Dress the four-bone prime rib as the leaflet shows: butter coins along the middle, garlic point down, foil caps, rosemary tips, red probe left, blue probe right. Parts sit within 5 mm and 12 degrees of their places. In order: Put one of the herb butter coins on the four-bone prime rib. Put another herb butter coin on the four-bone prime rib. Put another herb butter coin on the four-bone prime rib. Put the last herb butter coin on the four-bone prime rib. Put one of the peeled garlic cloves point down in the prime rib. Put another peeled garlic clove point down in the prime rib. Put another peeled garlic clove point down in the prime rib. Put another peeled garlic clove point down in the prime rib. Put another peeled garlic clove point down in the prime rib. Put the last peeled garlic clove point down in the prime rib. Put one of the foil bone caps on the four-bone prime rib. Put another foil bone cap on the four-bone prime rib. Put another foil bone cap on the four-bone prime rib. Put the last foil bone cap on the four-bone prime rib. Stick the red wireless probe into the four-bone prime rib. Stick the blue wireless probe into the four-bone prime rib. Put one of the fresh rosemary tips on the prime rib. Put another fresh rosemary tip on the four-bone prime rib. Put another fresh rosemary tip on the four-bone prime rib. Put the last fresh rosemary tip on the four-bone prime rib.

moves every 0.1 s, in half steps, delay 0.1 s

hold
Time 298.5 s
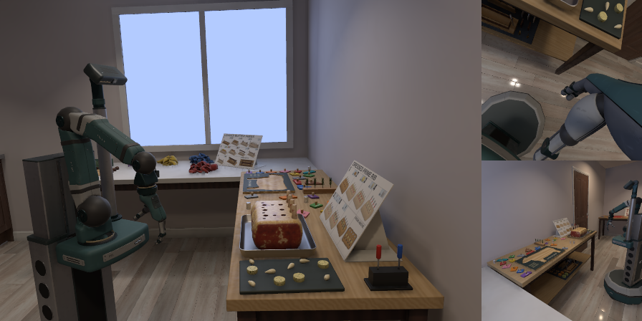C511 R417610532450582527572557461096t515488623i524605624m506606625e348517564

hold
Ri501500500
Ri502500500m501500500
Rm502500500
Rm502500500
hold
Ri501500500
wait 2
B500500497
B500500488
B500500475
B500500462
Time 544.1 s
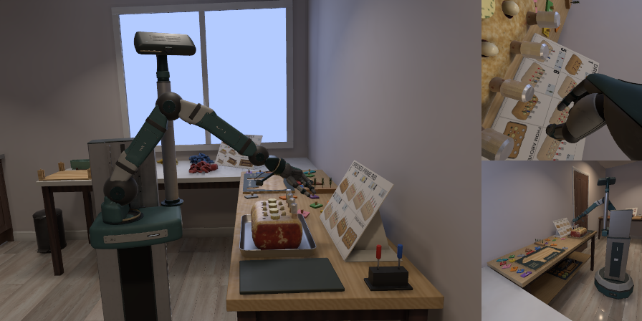C511 R564590553559564450564500577018t515524625i515570626m506544574e441508550

R543508398498516499500
R543508398498516499500
R543508398499516497500
R542508400499516497500
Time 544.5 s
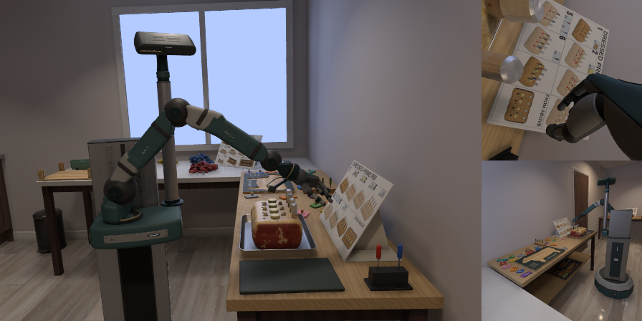C511 R574592531553563443573500568018t515524625i515570626m506544574e449514543

R542508400498514499500
R542508400498514499500
R542508400498514499500
R541508401498514499500
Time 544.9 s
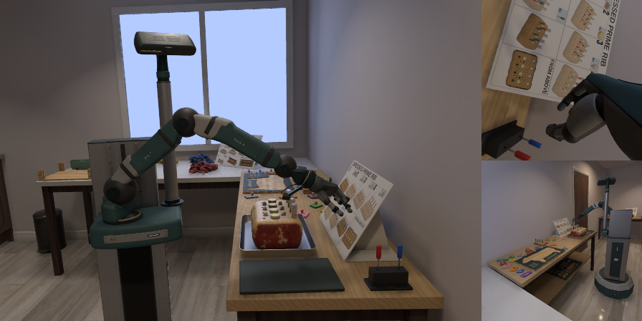C511 R583594510547563438580500560018t515524625i515570626m506544574e457523536

R541508401499512497500
R542508400499512497500
R540508403498512499500
R533506424498508499500
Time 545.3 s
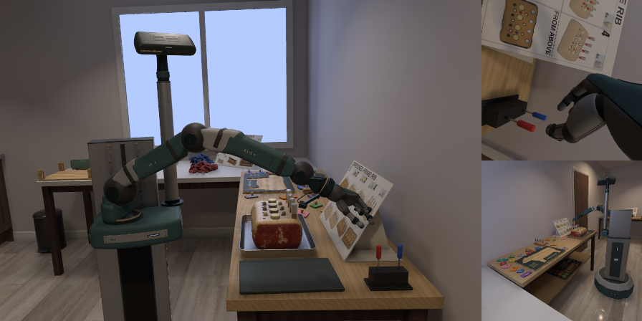C511 R591596488541562433585500552018t515524625i515570626m506544574e464536527

R522504448498506499500
R510500474
R503500490
R502498501
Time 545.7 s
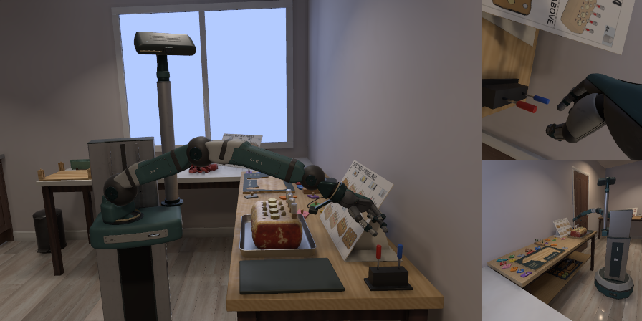C511 R594597481539562432587500550018t515524625i515570626m506544574e467543524

R499500502
hold
hold
R500498500
hold
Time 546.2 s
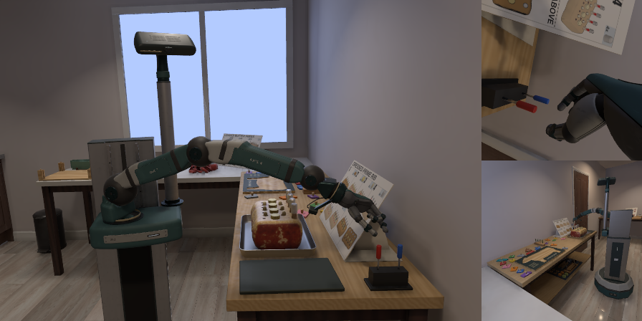C511 R594597481539562432587500550018t515524625i515570626m506544574e467543524

R500506500
R500520500
R499532502
R499540502
R499544502
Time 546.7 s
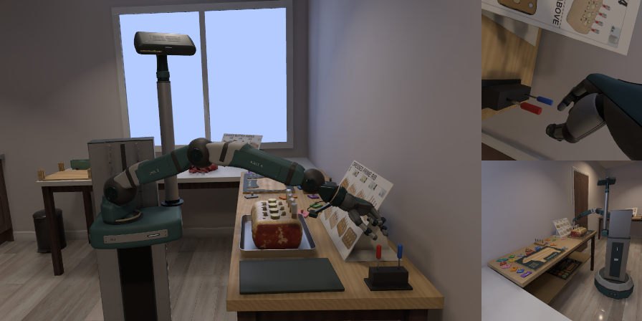C511 R594602481539562432586500550018t515524625i515570626m506544574e468545524

R500544500
R500536500
R500522500
R499510502
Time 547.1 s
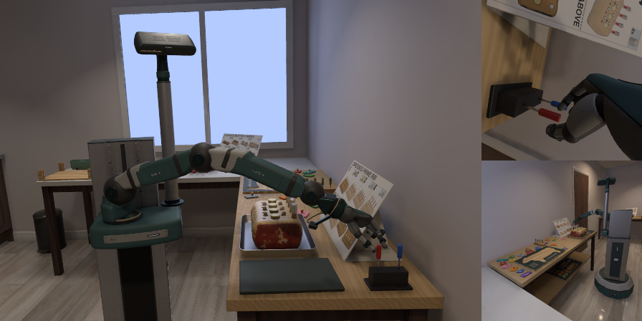C511 R595610481539562432586500550018t515524625i515570626m506544574e469549524

R499504502
hold
Rt500506500i500495500
hold
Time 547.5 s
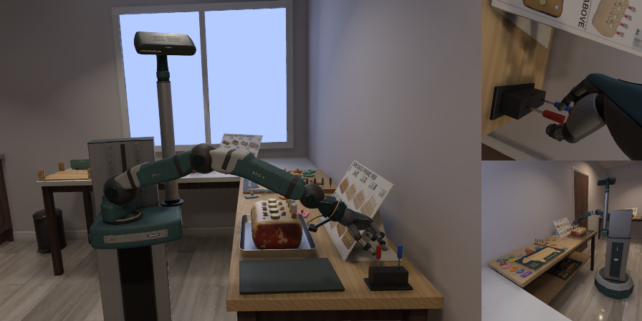C511 R594611481539562432586500550018t515524625i515570626m506544574e469549524

Rt500506500i500494500
Rt500505500i500494500
Rt500505500i500494500
Rt500505500i500494500
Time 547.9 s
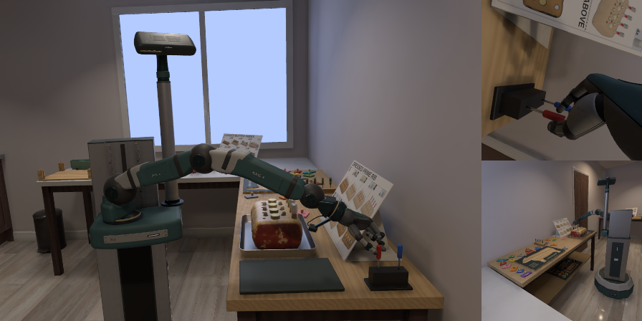C511 R594611481539562432586500550007t515531625i515563626m506544574e469549524

Rt500505500i501494500
Rt500501499i500498499
Rt501505498i501494498m500500499
Rt501509497i501492497m500500497
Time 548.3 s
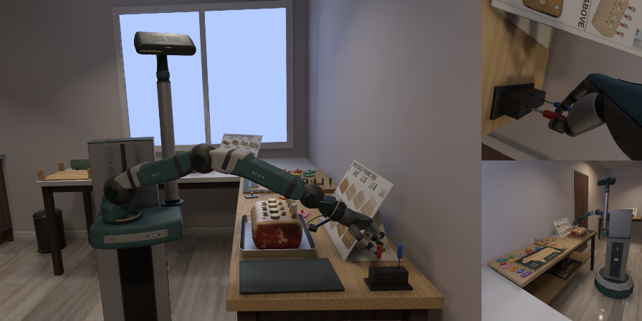C511 R594611481539562432586500550003t515533625i516559626m506544574e469549524

hold
Rm500500497
Rm500500497
Rm500500497
Rm500500497
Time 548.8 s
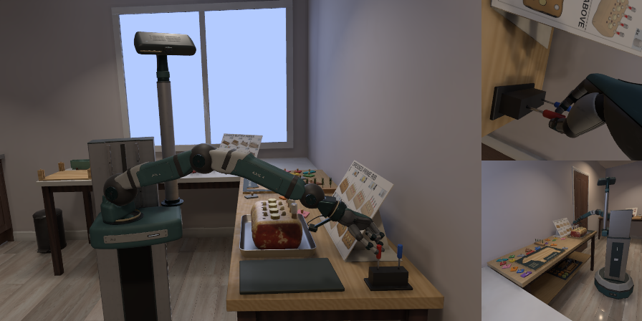C511 R594611481539562432586500550002t515535624i516558625m506544571e469549524

R500498500
R500488500m500500497
R500476500
R498458499
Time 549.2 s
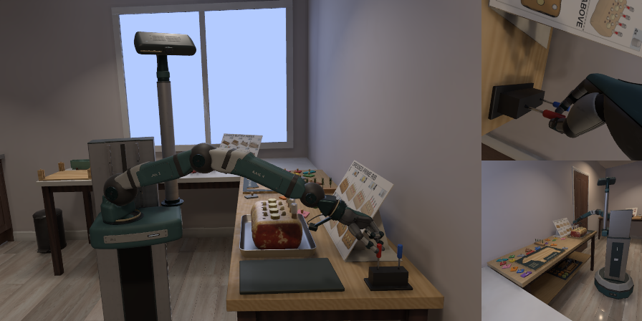C511 R595609481539562432586500550002t515535624i516558625m506544567e469548524

R498444499m500500497
R500426500
R500414500
R500402500m500501498
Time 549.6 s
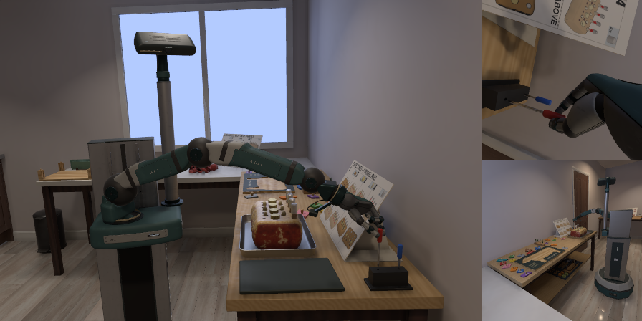C511 R595594481539562432586500550002t515535624i516558625m506544564e467542524

R498392499
R496390503
R493390508
R484400525500498500500
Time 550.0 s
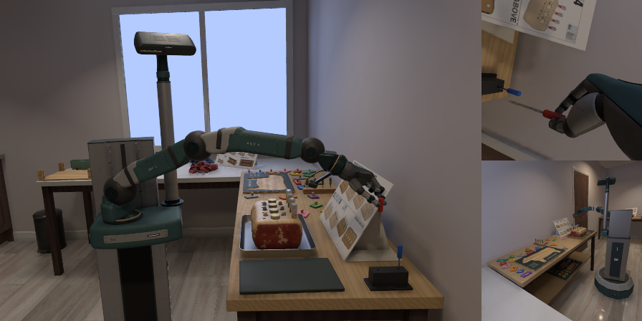C511 R594570482540562432586500550003t515535624i516558625m507545563e464538525

R472412546500494500500
R455440569500492500500
R445470584500490500500
R441488591500490500500
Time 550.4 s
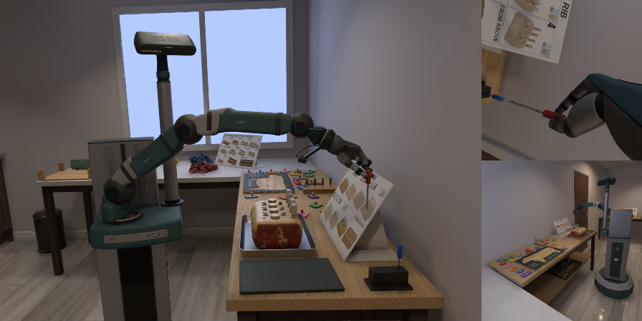C511 R585557496544561434583500555003t515535624i516558625m507545563e454520532

R442496593500488500500
R442500593502488501500
R443502594501488503500
R443502594501486503500
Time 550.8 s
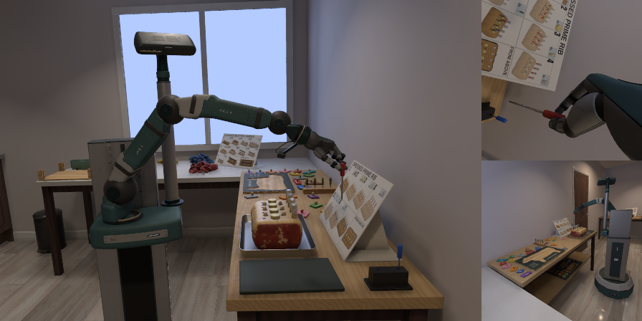C511 R573557516550561438578500563003t515535624i516558625m507545563e439507540

R442500596502486501500
R441500595502486501500
R441500595502484501500
R442500596499484502500
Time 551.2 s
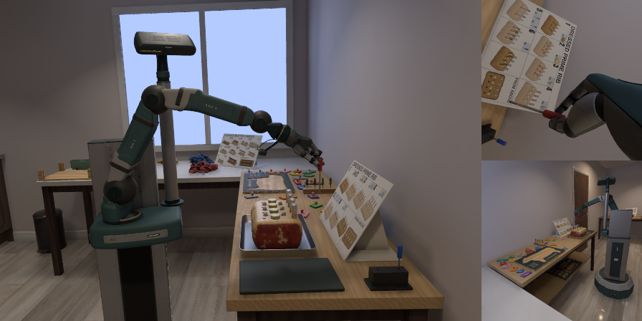C511 R560557536556561444571500571003t515535624i516558625m507545563e427500545

R442500596501484503500
R444500597502484501500
R444500597502482501500
R444500597500480500500
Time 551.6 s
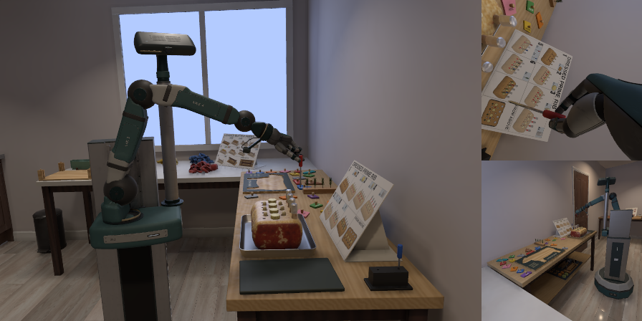C511 R548557556563561452561500579003t515535624i516558625m507545563e415496548

R441500598500480500500
R441502598501480503500
R444510597501480503500
R449532588502482501500
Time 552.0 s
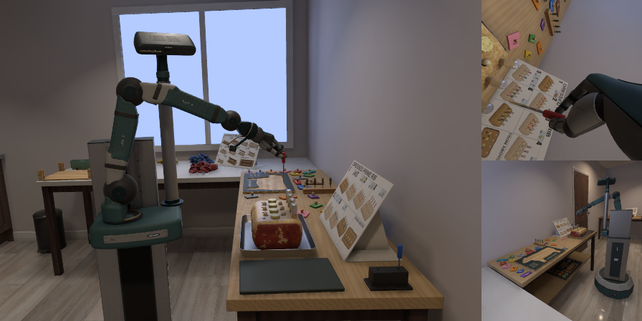C511 R535558576569561461549500587003t515535624i516558625m507545563e406494550

R456556576500484500500
R471582553500488500500
R485596531
R494584515502498501500
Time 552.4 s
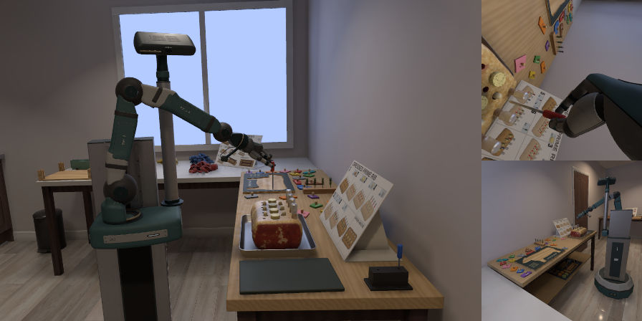C511 R529574587572561467541500591003t515535624i516558625m507545563e409494552

R496558507
R496530503
R499510502
hold
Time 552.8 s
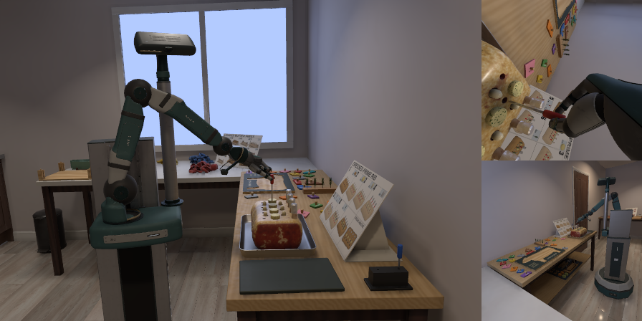C511 R529582588572562468541500591003t515535624i516558625m507545563e413496554

hold
hold
R503502499
R507504499
R504508500
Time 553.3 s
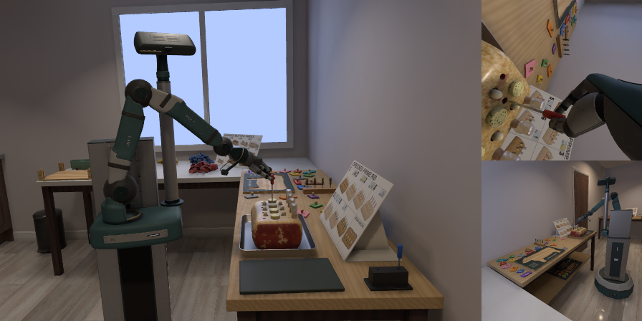C511 R529582588572562468541500591003t515535624i516558625m507545563e414496554

R502510501
R500510500
R500510500
R498510499
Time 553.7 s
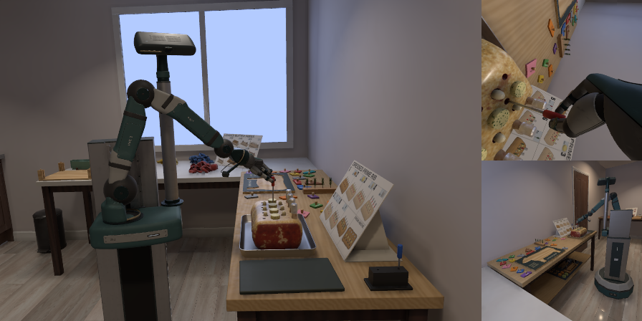C511 R530585588572562468541500591003t515535624i516558625m507545563e416496554

R498510499
hold
R500502500
hold
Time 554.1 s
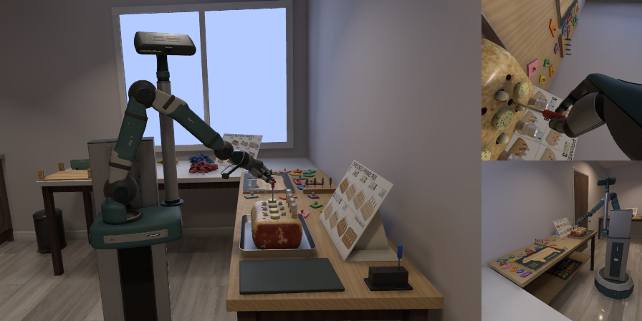C511 R530586588572562468541500591003t515535624i516558625m507545563e416496555

hold
R498510499
R498522499
R498532499
R497538501
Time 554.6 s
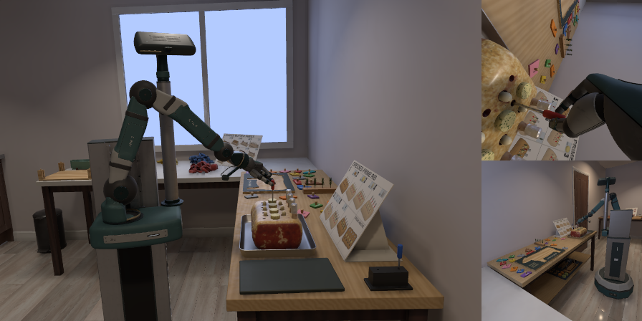C511 R529589588572562468541500591003t515535624i516558625m507545563e419497555

R496538500
R496536498
R498528499
R498516499t501506498i501494498
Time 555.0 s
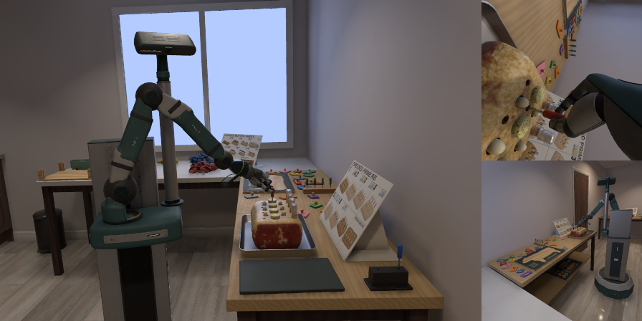C511 R529597588572562468541500591003t515535624i516558625m507545563e423499557

R497506501t500502499i500498499
Rt500499500i500501500
Rt500497500i500503500
Rt500495500i499505500
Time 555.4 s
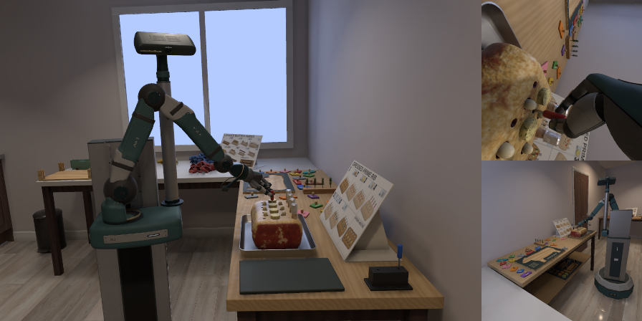C511 R529598588572562468541500591004t515533624i516560625m507545563e424499557

Rt500493500i499508500m500498504
Rt500495500i499505500m500499504
Rt500498500i500503500m500499507
Rm500500504
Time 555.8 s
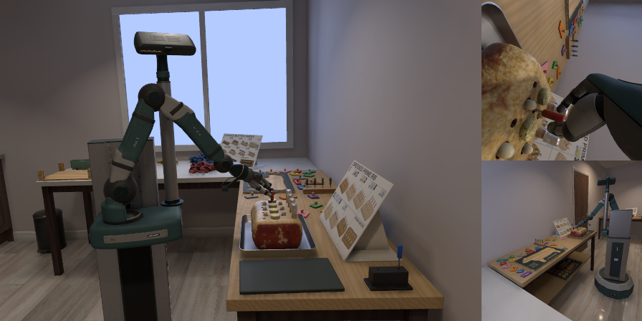C511 R529598588572562468541500591013t515527624i515566625m507544566e424499557

Rm500500502
Rm500499504
hold
hold
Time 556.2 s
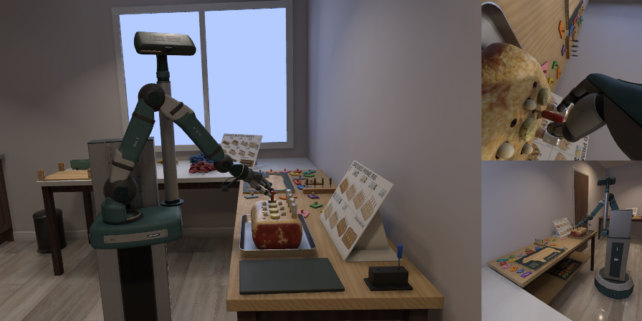C511 R529598588572562468541500591013t515527624i515567625m507543572e424499557

R500488500m500500502
R500474500t500497500i500502500m500501502
R500458500
R500444496498500499500i500502500
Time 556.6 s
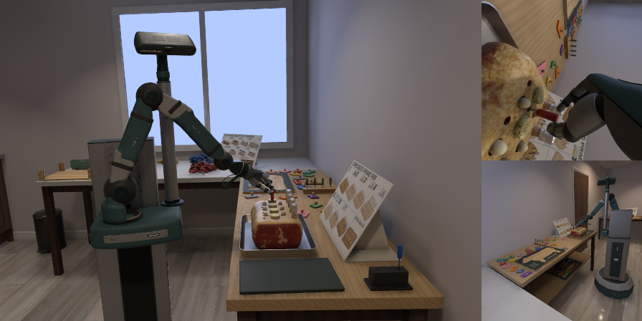C511 R529593588572562468541500591016t515526624i515568626m507543574e420498556

R497440476496502495500
R495442451496506491500
R495462426496510491500
R495484410496514491500
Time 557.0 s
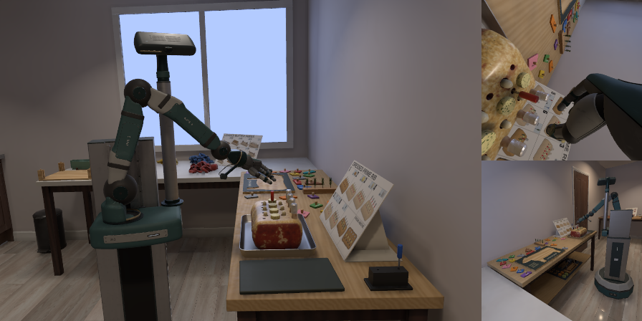C511 R528582579574557464544500590017t515524624i515569626m507543574e411495552

R497498402496516491500
R496500400496518491500
R497500398495518493500
R496500395493518492500
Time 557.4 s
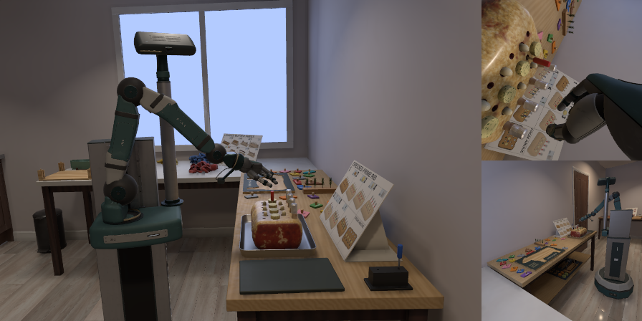C511 R527581558572551453555499583017t515524624i515569626m507543574e408494548

R496502395493520492500
R496502395493520492500
R496502395492520493500
R495502397492520493500
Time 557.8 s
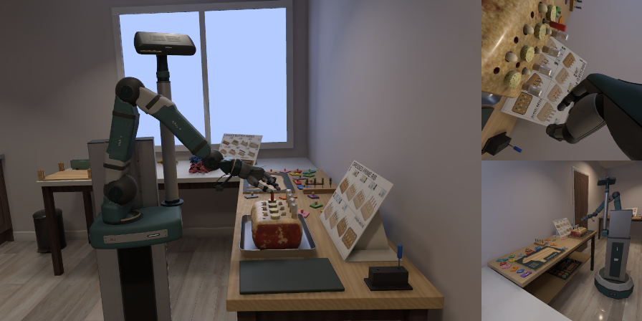C511 R526581537567545441566499575017t515524624i515569626m507543574e409494546

R495500397492520493500
R496500400492518493500
R497502418494516494500
R498502442495512497500
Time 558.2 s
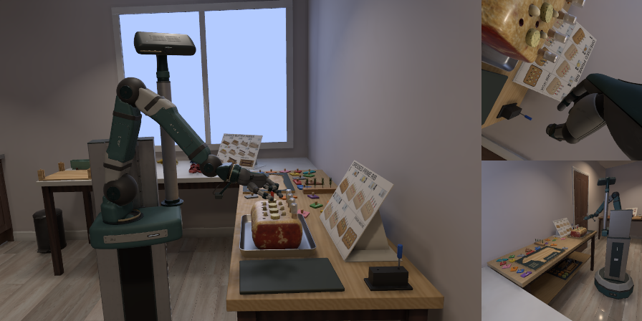C511 R525581517561539431575499566017t515524624i515569626m507543574e411495543

R498500467
hold
hold
hold
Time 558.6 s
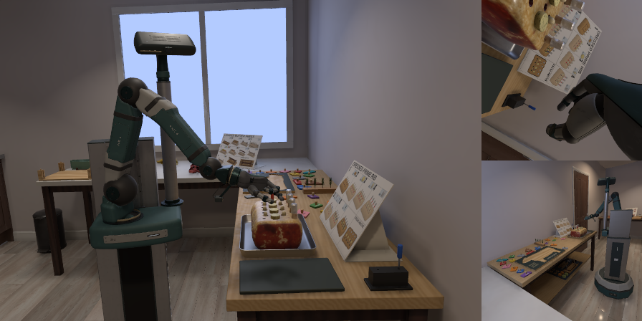C511 R525581513559538429577500564017t515524624i515569626m507543574e412495542

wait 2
B504500501
B516500501
B529500500
B533500500
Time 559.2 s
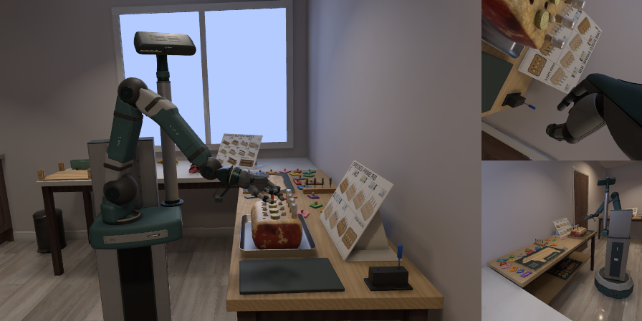C511 R526581509560537429577500564017t515524624i515569626m507543574e413495536

B525500500
hold
hold
hold
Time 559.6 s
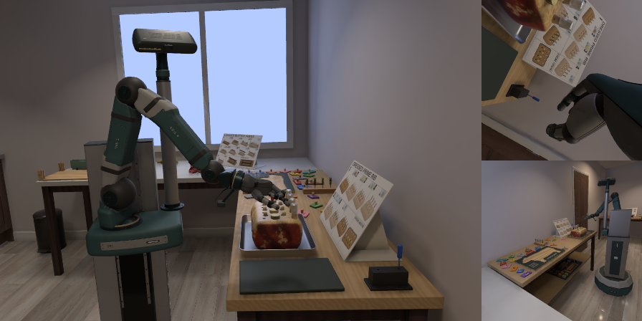C511 R527581500560538429577500564017t515524624i515569626m507543574e414495530

hold
R523500492
R547500489
R571502482
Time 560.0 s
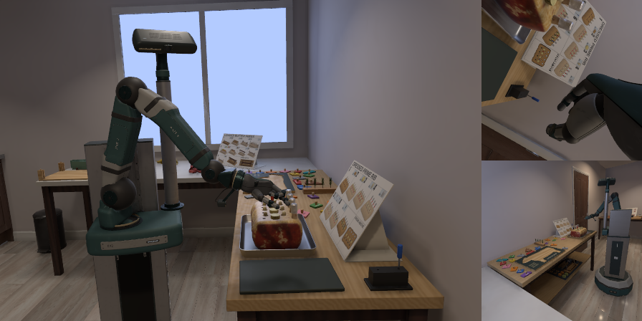C511 R531581500560537429577500564017t515524624i515569626m507543574e418496529

R588500478
R595500477
R597500478500500500500
R597500478
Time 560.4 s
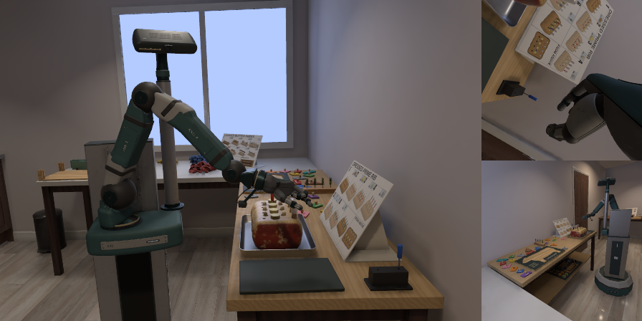C511 R549582495559538428577501564017t515524624i515569626m507543574e433502526

R597498478
R597500478501500498500
R597504478
R596510480
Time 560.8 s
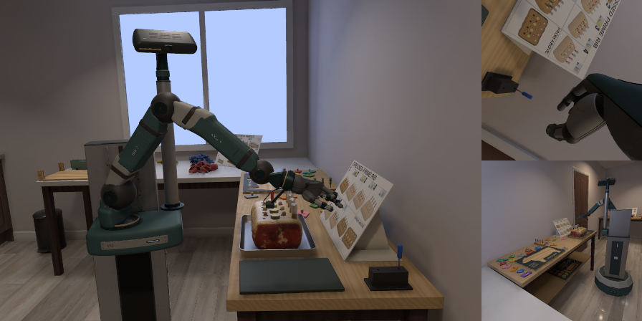C511 R570582490558538428577500563017t515524624i515569626m507543574e448512523

R594516479
R594522479
R593528481
R590532481499500497500
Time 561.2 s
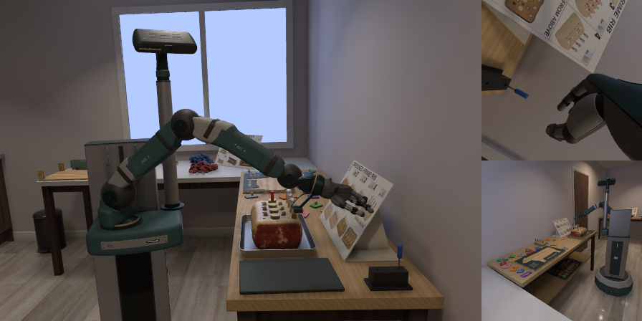C511 R591586485558538428578500563017t515524624i515569626m507543574e462528519

R588532482
R570526486
R548518492
R524508497
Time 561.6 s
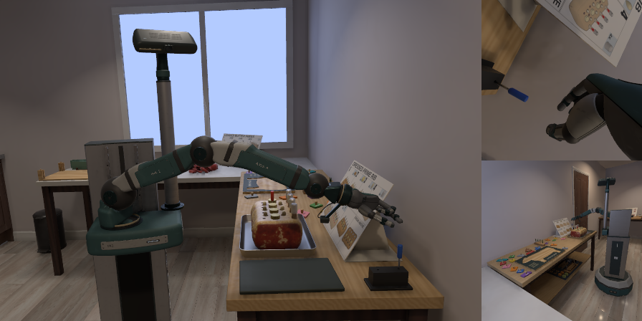C511 R608592481558538428578500563017t515524624i515569626m507543574e473548517

hold
R499500502500500500500
R499498502
hold
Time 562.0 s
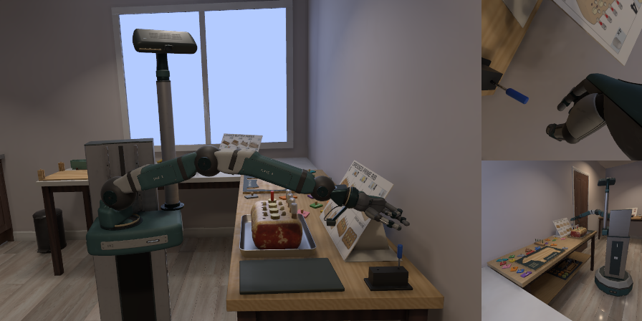C511 R609593481558538428578500563017t515524624i515569626m507543574e473549517

R500502500
R499512502
R499526502
R499544502
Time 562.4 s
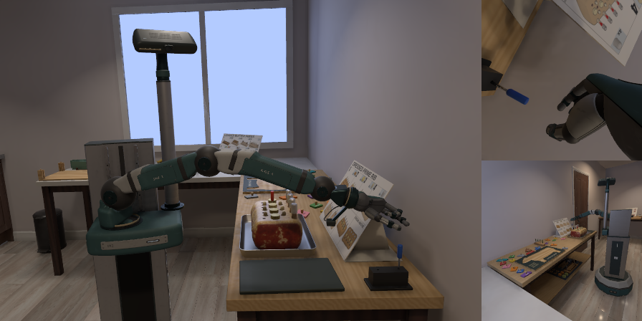C511 R609594481558538428578500563017t515524624i515569626m507543574e474551517

R499558502
R499566502
R500560500
R500542500
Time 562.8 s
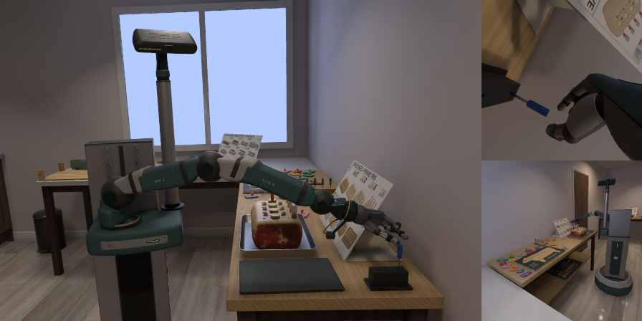C511 R609607481558538428578500563017t515524624i515569626m507543574e475557517

R498522499
hold
hold
Rt500505500i500495500
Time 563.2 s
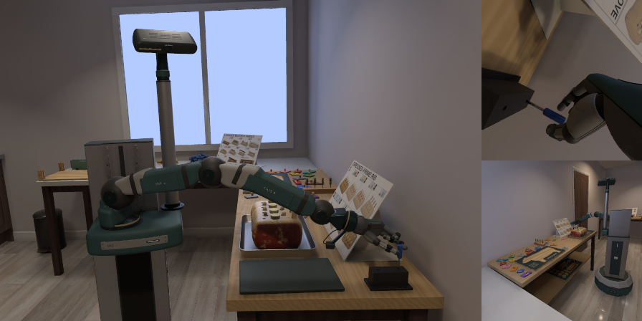C511 R609611481558538428578500563017t515524624i515569626m507543574e476558516

hold
Rt500505500i500494500
Rt500504500i500494500
Rt500504500i500494500
